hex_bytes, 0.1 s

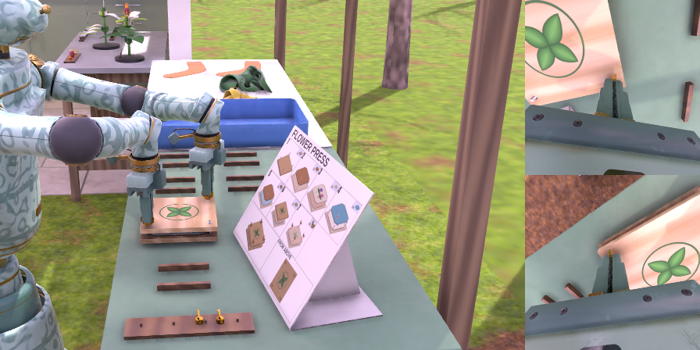R -257 669 1420, 1 100 0, 19 -1 98, 3. L -129 666 1579, 0 100 0, 36 0 93, 3. Base. Camera 735, 1 37 93, 100 -2 0

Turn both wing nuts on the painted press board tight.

7FE80980180080862EA3480180080080C7E863BA34800800800
